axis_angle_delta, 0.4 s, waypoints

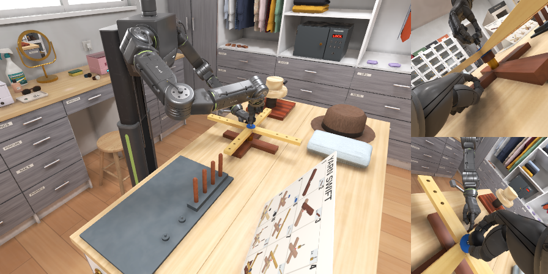R 517 -137 129, 1 0 -100, 7 100 0, 29, tips 13 19 104, 20 60 105, 6 61 105, -9 36 47, -18 35 42. L 506 -29 -2, 29 -41 -87, -69 54 -49, 0, tips 28 -66 79, 24 -93 102, 4 -33 54, -8 -32 49, -18 -32 46. Base. Camera 499 -1090 629, -16 83 -54, 98 18 -1

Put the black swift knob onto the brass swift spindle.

right position: 0.0 0.1 -0.3; rotation: -0.45 0.84 -0.30 0.1; gripper: 1.5; thumb: 0.0 1.2 -0.3; index: -0.1 -0.5 -0.1; middle: 0.0 -0.6 -0.2; ring: 0.0 0.0 0.0; little: 0.0 0.0 0.0
left position: 0.0 0.1 -0.5; rotation: 0.73 0.64 0.23 1.2; thumb: 0.0 0.0 0.0; index: -0.3 1.3 0.3; middle: 0.0 0.0 0.0; ring: 0.0 0.0 0.0; little: 0.0 0.0 0.0
base: 0.0 0.0 0.0
